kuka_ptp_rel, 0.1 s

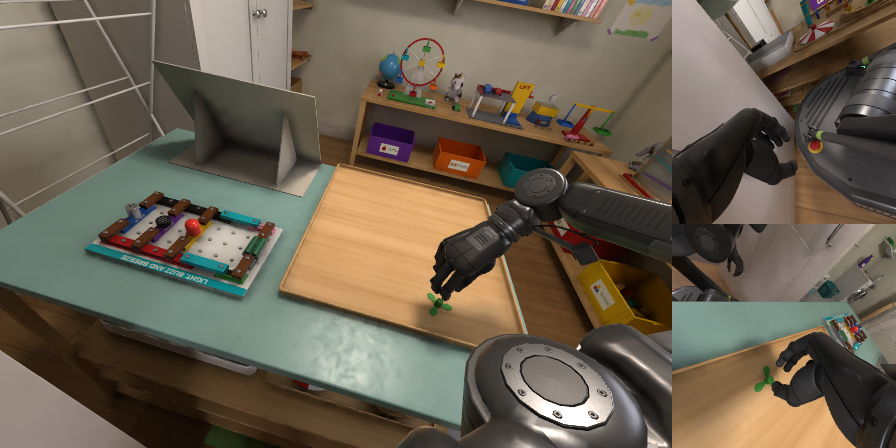R joints 78 131 -84 115 138 -73 -97, 179 -485 829, 0 0 -100, 37 93 0, 22, tips 15 28 124, 24 65 125, 6 65 125, -10 40 66, -21 39 60. L joints -55 23 1 96 128 -27 -127, 23 255 439, 5 -16 -99, -84 53 -13, 31, tips 15 -23 124, 21 -70 126, 4 -70 125, -12 -71 122, -28 -73 109. Torso joints 161. Base. Head -45 34. Camera 150 -64 1246, 47 -59 -66, -69 -71 14

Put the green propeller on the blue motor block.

R: PTP_REL {A1 0.03, A2 -0.30, A3 -0.44, A4 0.00, A5 -0.20, A6 0.45, A7 -0.08}
R: GRIP(22.5)
L: GRIP(31.0)
